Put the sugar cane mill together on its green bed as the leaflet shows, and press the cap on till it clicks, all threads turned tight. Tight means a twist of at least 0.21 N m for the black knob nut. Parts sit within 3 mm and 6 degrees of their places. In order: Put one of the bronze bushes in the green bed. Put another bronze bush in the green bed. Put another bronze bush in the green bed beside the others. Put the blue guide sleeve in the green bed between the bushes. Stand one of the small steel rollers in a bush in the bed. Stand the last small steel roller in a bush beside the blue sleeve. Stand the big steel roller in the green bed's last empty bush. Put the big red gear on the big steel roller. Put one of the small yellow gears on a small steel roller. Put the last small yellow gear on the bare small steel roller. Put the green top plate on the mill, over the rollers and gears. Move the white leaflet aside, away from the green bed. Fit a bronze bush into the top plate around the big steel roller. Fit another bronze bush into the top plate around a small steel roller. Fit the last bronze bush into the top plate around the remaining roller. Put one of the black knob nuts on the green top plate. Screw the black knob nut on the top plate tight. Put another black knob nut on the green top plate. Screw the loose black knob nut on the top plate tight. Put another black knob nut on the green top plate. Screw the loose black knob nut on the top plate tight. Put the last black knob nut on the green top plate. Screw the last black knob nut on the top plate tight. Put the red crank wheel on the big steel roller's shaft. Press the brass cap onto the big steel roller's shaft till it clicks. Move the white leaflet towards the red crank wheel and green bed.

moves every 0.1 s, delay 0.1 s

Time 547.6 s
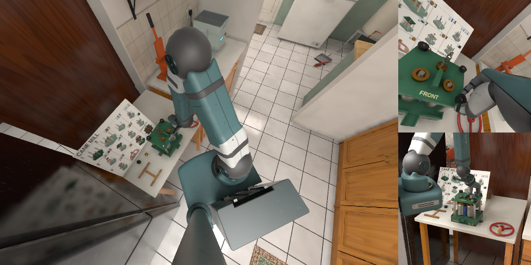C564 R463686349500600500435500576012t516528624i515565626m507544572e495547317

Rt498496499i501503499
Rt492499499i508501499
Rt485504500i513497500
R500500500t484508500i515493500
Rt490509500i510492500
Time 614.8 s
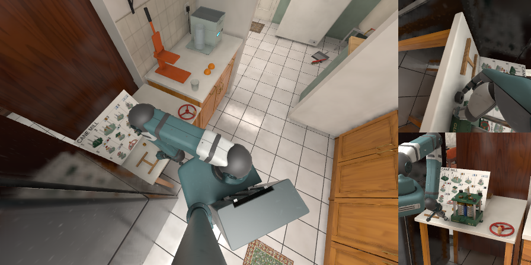C564 R437728322484576562405506468024t515520624i515574625m506544569e454598309

hold
Rm500500502
R500497500
R500493500
R500489500498502500500
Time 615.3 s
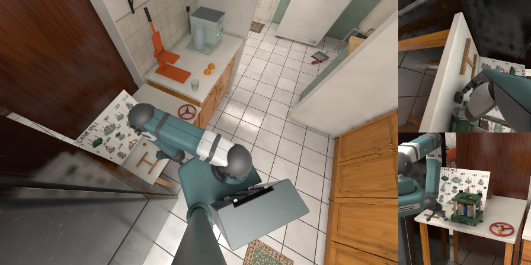C564 R437728322483576562405506468024t515519624i515574625m506543574e454597309

R500488501494506501500
R500490502490510501500
R499494502487512501500
R499497502486514502500
R499498502486514502500
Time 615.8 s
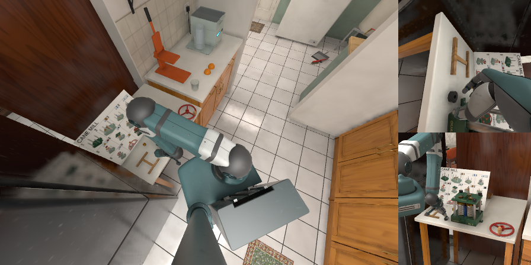C564 R437723322491585552402500481024t515519624i515574625m506543574e456590310

R499498502486514502500
R499498502487514502500
R499498502487515502500
R500498502487515501500
R500498502487515501500
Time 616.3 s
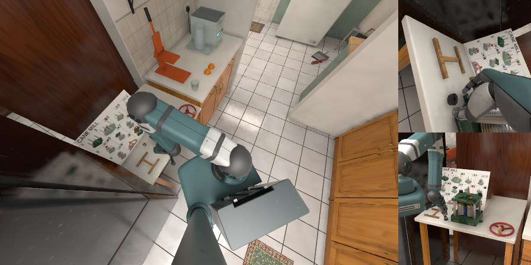C564 R437723322498595531400496508024t515519624i515574625m506543574e458586311

R500498502487515502500
R500499502488514502500
R500499502490512501500
R500499502493510501500
R500499502495507501500
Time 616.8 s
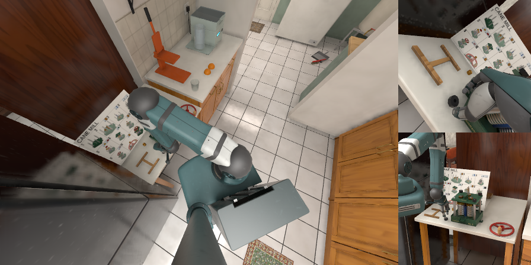C564 R437722322501599512406497533024t515519624i515574625m506543574e460583313

R500500501497504500500
hold
hold
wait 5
R501505498
R501511497500500501500
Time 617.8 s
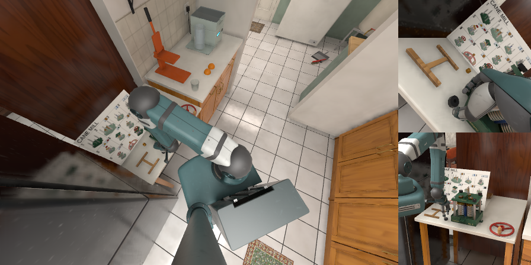C564 R437722323501600508407498538024t515519624i515574625m506543574e461582313

R500514497
R500512499
R500509500
R500506500
hold
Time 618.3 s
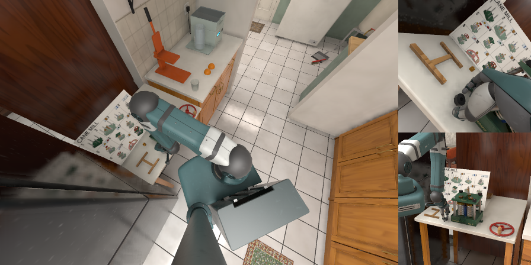C564 R437728322501600508407498538024t515519624i515574625m506543574e459588314

hold
hold
R501500500
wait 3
Rt501505500i500496500
hold
Ri500496500
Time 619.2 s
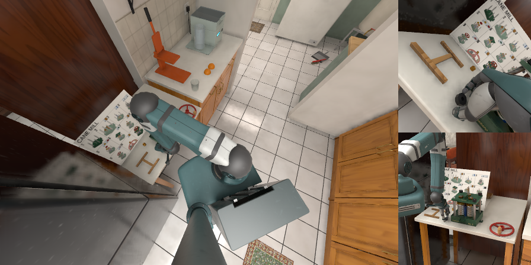C564 R437729322501600508407498538021t515521624i515572625m506543574e458589314

Rt500504500i500496500
Ri500496500
Rt500503500i500496500
Rt500504500i500495500
Rt500504500i500495500
